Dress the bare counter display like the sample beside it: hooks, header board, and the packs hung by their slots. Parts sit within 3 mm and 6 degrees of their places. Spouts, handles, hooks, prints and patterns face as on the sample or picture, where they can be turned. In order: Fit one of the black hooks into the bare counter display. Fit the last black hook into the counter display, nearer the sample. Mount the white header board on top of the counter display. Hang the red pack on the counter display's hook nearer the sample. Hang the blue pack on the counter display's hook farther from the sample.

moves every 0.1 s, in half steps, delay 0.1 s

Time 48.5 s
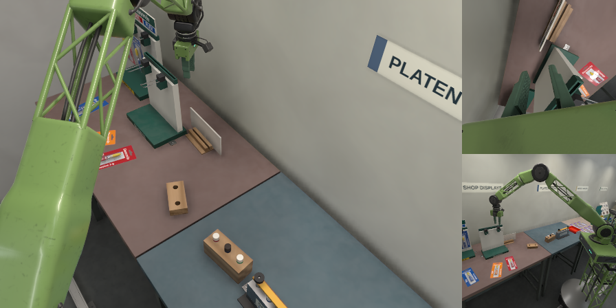C546 R471705534500600500464500407035e453576440

R536564447500560500500
R534572443500554500500
R529578443498544499500
R524570454498532499500
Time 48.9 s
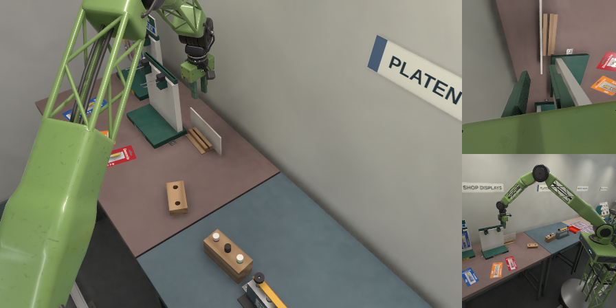C546 R479720522500600500428500430035e459578440

R516560470500522500500
R507550483
R502540494500502500500
R500526500
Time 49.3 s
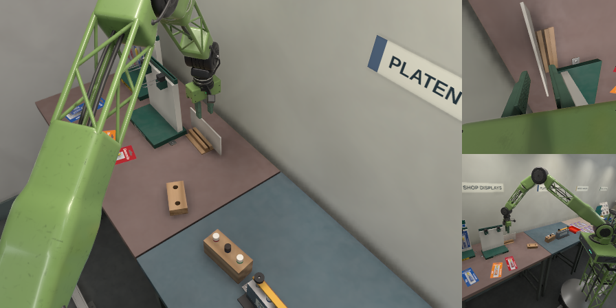C546 R482731516500600500419500441035e462581442

R500516500
R500510500
R500508500
hold
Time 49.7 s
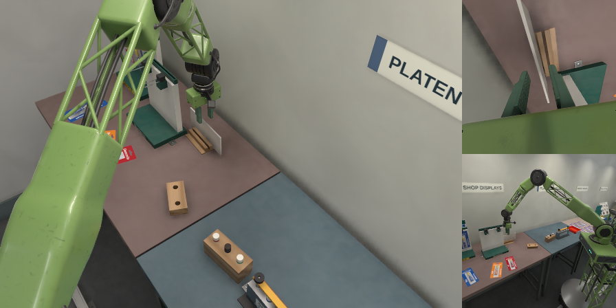C546 R482736516500600500419500441035e462584443

hold
hold
R500510500
R500522500
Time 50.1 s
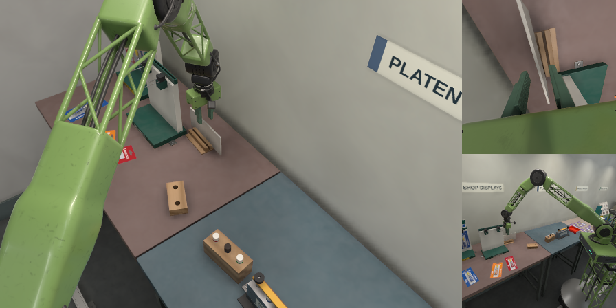C546 R482737516500600500419500441035e462585444

R500534500
R500540500
R500536500
R500528500
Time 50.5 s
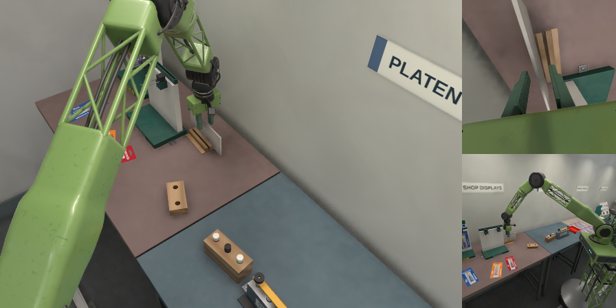C546 R482744516500600500419500441035e463589446

R500514500
hold
hold
R500498500500500500464
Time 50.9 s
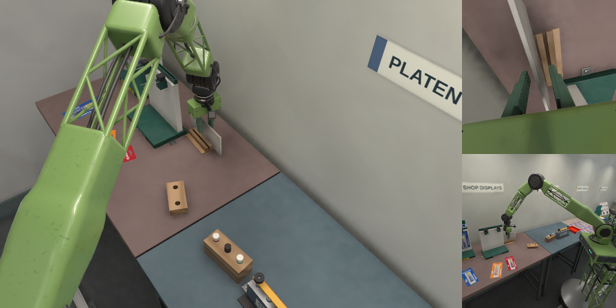C546 R482746516500600500419500441035e463592447

hold
R500500500
hold
hold
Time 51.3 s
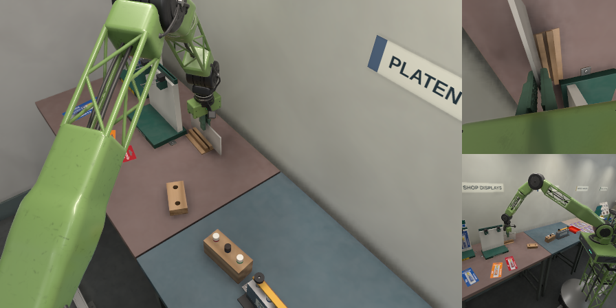C546 R482746516500600500419500441004e463592447

hold
hold
hold
hold
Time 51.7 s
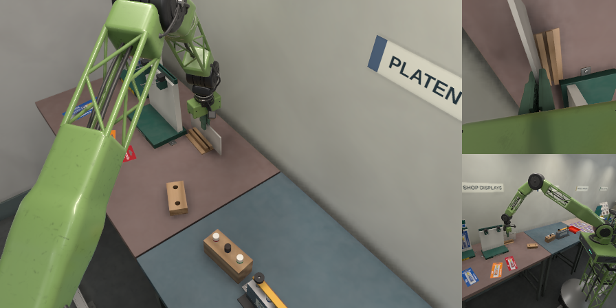C546 R482746516500600500419500441003e463592447

hold
R500490500
R500476500
R501452498
R503432495501496498500
R510414485503488499500
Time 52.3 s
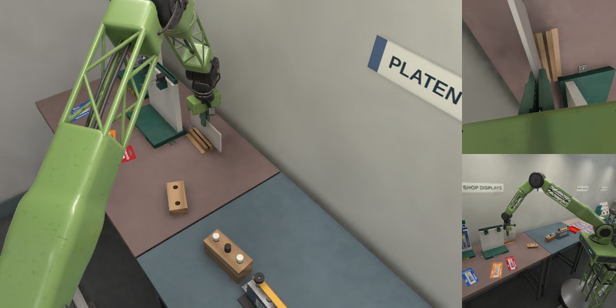C546 R482739516500600500420500441003e462585443

R517402478502478501500
R524396473500468500500
R524398468500458500500
R523404467497448501500
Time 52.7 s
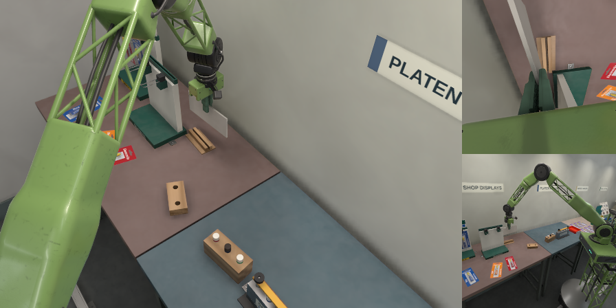C546 R486718511500600502433501426003e464568432

R520414470496440502500
R517426475495436504500
R512432479497434505500
R505438486497434505500
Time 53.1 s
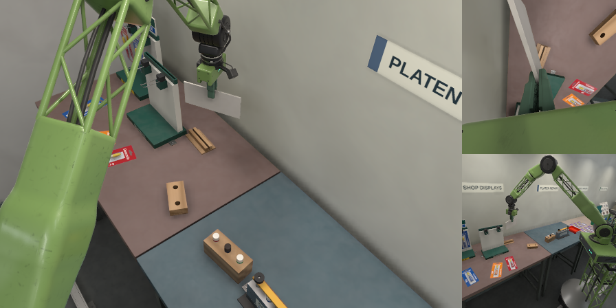C546 R490701505498600500467499406003e465559425

R498444492497436505500
R496450499499436504500
R492454502501436506500
R484460506500434507500
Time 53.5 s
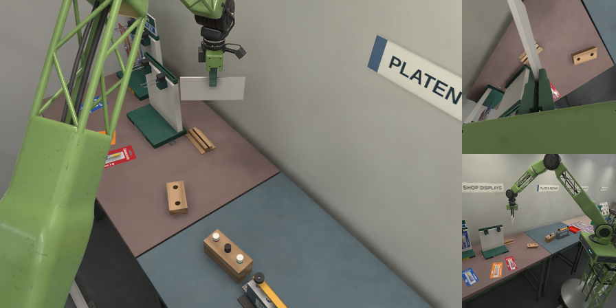C546 R490687503495600497522498403003e464552418

R481464514500434507500
R478468519500436507500
R472472520500436507500
R466478525502436508500
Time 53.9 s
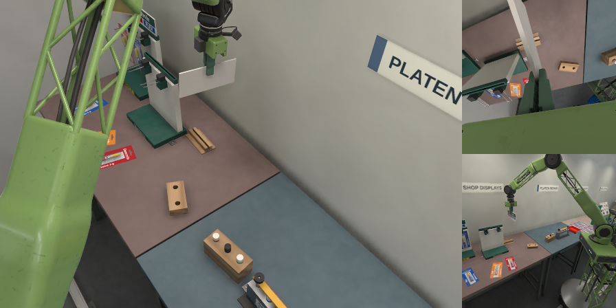C546 R486680505492600494561500421003e462551419

R464482528502436508500
R460486533502436508500
R457490538503434509500
R455494542503434509500
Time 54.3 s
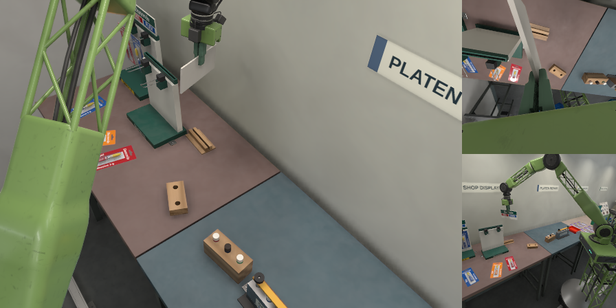C546 R478675512490599490591505460003e458554422

R451496544505436511500
R446498548505436511500
R443500551505436511500
R435500560506438509500
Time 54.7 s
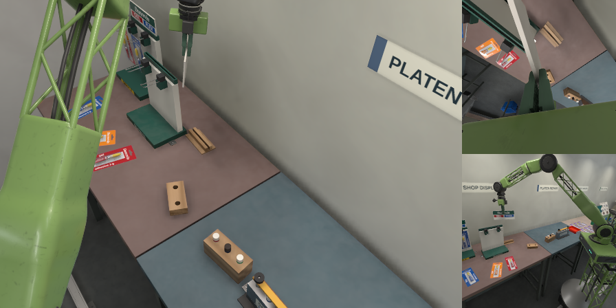C546 R467674521488599488599513508003e452559428

R428502567509442508500
R427506569508452506500
R433508563509466504500
R447512549508478503500
